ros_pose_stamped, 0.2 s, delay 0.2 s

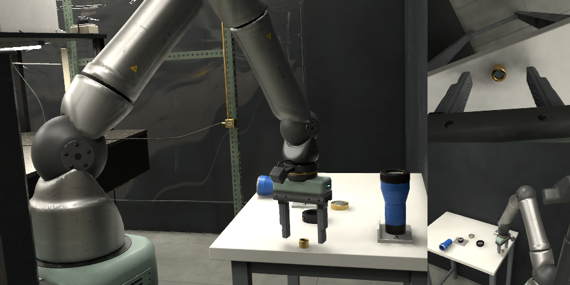R 440 -228 28, 0 0 -100, 6 100 0, 69. Base. Camera -572 -633 410, 85 51 -16, 50 -86 -7
pose: {position: {x: 0.4396, y: -0.2275, z: 0.0280}, orientation: {x: -0.029, y: -1.000, z: 0.000, w: 0.001}}
gripper: {position: 0.0690}
base: {forward: 0.0000, left: 0.0000, turn_left: 0.000}

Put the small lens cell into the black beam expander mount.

pose: {position: {x: 0.4396, y: -0.2275, z: 0.0200}, orientation: {x: -0.029, y: -1.000, z: 0.000, w: 0.000}}
base: {forward: -0.0001, left: 0.0001, turn_left: 0.000}
